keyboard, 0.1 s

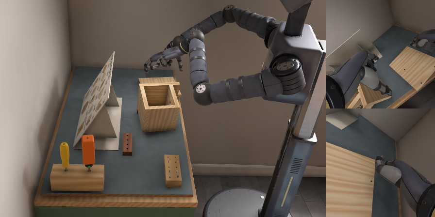R 35 1035 1917, -6 100 -5, -99 -5 10, 0, tips 54 89 71, 21 94 125, 4 94 126, -12 94 121, -30 89 109. L 96 872 1683, -2 99 14, 99 4 -14, 72, tips 15 12 123, 15 -106 124, 6 -43 75, -10 -40 66, -21 -39 60. Base. Camera 1093, 4 55 83, 100 -8 0

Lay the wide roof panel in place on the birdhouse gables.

R> a1 r1 w2 k1 q3 L> a2 f13 w4 q3 x1
